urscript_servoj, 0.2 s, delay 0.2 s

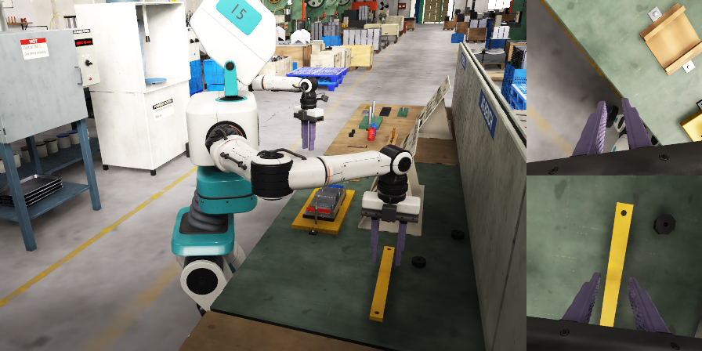R joints 110 74 -112 96 -85 87 -45, 435 -446 77, 0 0 -100, 91 -42 0, 46. L joints 129 76 -123 116 -80 91 -107, 377 372 117, 0 0 -100, 58 -81 0, 26. Torso joints 344. Base. Camera 82 -1355 668, 5 93 -36, 100 -7 -3
servoj([1.9258, 1.2944, -1.9497, 1.6766, -1.4760, 1.5267, -0.7800]) # right
rq_move(163) # right
servoj([2.2473, 1.3302, -2.1412, 2.0219, -1.3933, 1.5880, -1.8712]) # left
rq_move(203) # left
set_torso([0.344])
set_base([0.000, 0.000, 0.0000])

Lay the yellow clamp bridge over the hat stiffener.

servoj([1.8638, 1.3520, -1.9718, 1.6719, -1.5225, 1.4522, -0.8376]) # right
rq_move(242) # right
set_base([0.000, 0.000, 0.0005])
